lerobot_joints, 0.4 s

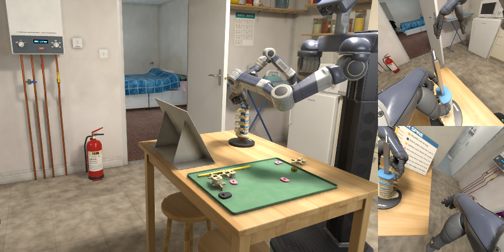R joints 101 60 -56 117 73 -95 0, 352 -422 1038, 0 0 -100, 100 0 0, 96, tips 15 -12 123, 21 106 124, 4 106 125, -13 107 122, -28 104 102. L joints -9 65 -56 55 90 -75 -18, 426 -200 960, -47 -11 -88, -19 98 -2, 30, tips 15 -15 124, 14 -77 125, 6 -45 63, -10 -43 56, -22 -42 51. Torso joints 582. Base. Camera 822 1497 1275, -5 -97 -25, -100 5 1
{"right_j1.pos": 100.9, "right_j2.pos": 60.1, "right_j3.pos": -55.6, "right_j4.pos": 117.3, "right_j5.pos": 72.7, "right_j6.pos": -94.6, "right_j7.pos": 0.4, "right_grip.pos": 100, "right_thumb_x.pos": 15.0, "right_thumb_y.pos": -12.0, "right_thumb_z.pos": 123.1, "right_index_x.pos": 21.1, "right_index_y.pos": 105.6, "right_index_z.pos": 124.2, "right_middle_x.pos": 4.0, "right_middle_y.pos": 106.3, "right_middle_z.pos": 125.3, "right_ring_x.pos": -12.5, "right_ring_y.pos": 106.7, "right_ring_z.pos": 121.6, "right_little_x.pos": -28.1, "right_little_y.pos": 104.4, "right_little_z.pos": 102.2, "left_j1.pos": -9.5, "left_j2.pos": 65.4, "left_j3.pos": -56.0, "left_j4.pos": 54.8, "left_j5.pos": 89.6, "left_j6.pos": -74.6, "left_j7.pos": -18.4, "left_grip.pos": 32, "left_thumb_x.pos": 15.1, "left_thumb_y.pos": -15.4, "left_thumb_z.pos": 123.9, "left_index_x.pos": 14.3, "left_index_y.pos": -76.8, "left_index_z.pos": 125.3, "left_middle_x.pos": 6.4, "left_middle_y.pos": -44.6, "left_middle_z.pos": 62.5, "left_ring_x.pos": -9.9, "left_ring_y.pos": -42.9, "left_ring_z.pos": 56.2, "left_little_x.pos": -21.8, "left_little_y.pos": -41.6, "left_little_z.pos": 51.1, "t1.pos": 582.1, "forward.pos": 0.0, "left.pos": 0.0, "turn_left.pos": 0.0}

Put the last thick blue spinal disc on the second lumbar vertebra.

{"right_j1.pos": 100.8, "right_j2.pos": 60.1, "right_j3.pos": -55.6, "right_j4.pos": 117.4, "right_j5.pos": 72.7, "right_j6.pos": -94.6, "right_j7.pos": 0.5, "right_grip.pos": 100, "right_thumb_x.pos": 14.9, "right_thumb_y.pos": -12.0, "right_thumb_z.pos": 123.1, "right_index_x.pos": 21.1, "right_index_y.pos": 105.6, "right_index_z.pos": 124.3, "right_middle_x.pos": 3.9, "right_middle_y.pos": 106.3, "right_middle_z.pos": 125.3, "right_ring_x.pos": -12.6, "right_ring_y.pos": 106.7, "right_ring_z.pos": 121.6, "right_little_x.pos": -28.2, "right_little_y.pos": 104.3, "right_little_z.pos": 102.2, "left_j1.pos": -9.1, "left_j2.pos": 68.4, "left_j3.pos": -54.4, "left_j4.pos": 53.6, "left_j5.pos": 90.6, "left_j6.pos": -77.7, "left_j7.pos": -18.1, "left_grip.pos": 42, "left_thumb_x.pos": 14.9, "left_thumb_y.pos": -7.8, "left_thumb_z.pos": 123.9, "left_index_x.pos": 14.6, "left_index_y.pos": -84.7, "left_index_z.pos": 125.3, "left_middle_x.pos": 6.4, "left_middle_y.pos": -43.6, "left_middle_z.pos": 68.5, "left_ring_x.pos": -9.9, "left_ring_y.pos": -40.9, "left_ring_z.pos": 60.2, "left_little_x.pos": -21.8, "left_little_y.pos": -40.6, "left_little_z.pos": 55.1, "t1.pos": 582.0, "forward.pos": 0.0, "left.pos": 0.0, "turn_left.pos": 0.0}
